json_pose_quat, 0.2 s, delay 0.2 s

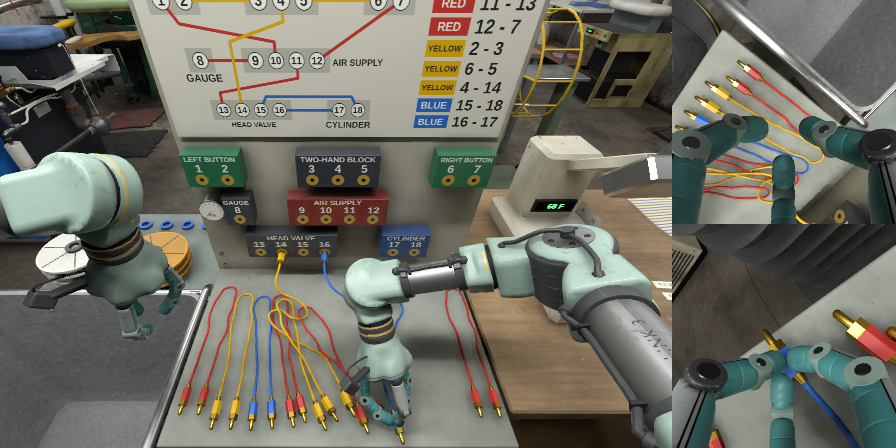R 327 -102 912, -55 -22 -81, 75 30 -59, 6, tips 0 -7 144, 11 5 145, -13 6 144. L 404 289 1099, 4 13 -99, 34 93 14, 27, tips 0 21 147, 19 -11 147, -19 -11 146. Base. Head 0 40. Camera 112 2 1531, 76 0 -65, 0 -100 0
{"right": {"position": [0.327, -0.102, 0.912], "rotation": [0.173, -0.533, -0.787, 0.257], "gripper": 0.006, "thumb": [0.000, -0.007, 0.144], "index": [0.011, 0.005, 0.145], "middle": [-0.013, 0.006, 0.144]}, "left": {"position": [0.404, 0.289, 1.099], "rotation": [0.011, 0.174, 0.982, 0.068], "gripper": 0.027, "thumb": [0.000, 0.021, 0.147], "index": [0.019, -0.011, 0.147], "middle": [-0.019, -0.011, 0.146]}, "base": [0.000, 0.000, 0.000], "head": [0.002, 0.703]}

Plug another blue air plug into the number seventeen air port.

{"right": {"position": [0.327, -0.102, 0.919], "gripper": 0.000, "thumb": [0.000, -0.002, 0.143], "index": [0.002, 0.001, 0.141], "middle": [-0.005, 0.003, 0.141]}, "left": {"gripper": 0.028, "thumb": [0.000, 0.022, 0.147], "index": [0.019, -0.012, 0.147], "middle": [-0.018, -0.011, 0.146]}}
